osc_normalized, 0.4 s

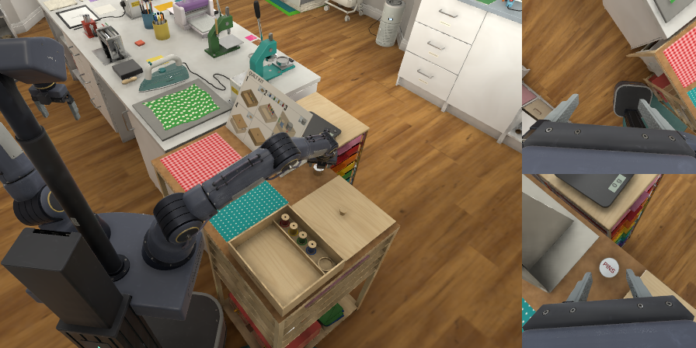R 574 -602 72, 42 0 -91, 0 -100 0, 62. L 460 354 329, 0 0 -100, 0 -100 0, 110. Base. Camera -479 -494 1156, 66 9 -74, 12 -99 0

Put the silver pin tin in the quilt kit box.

[0.054, -0.003, -0.109, 0.000, 0.000, 0.000, -0.13, 0.000, 0.000, 0.000, 0.000, 0.000, 0.000, -1.00, 0.000, 0.000, 0.000]
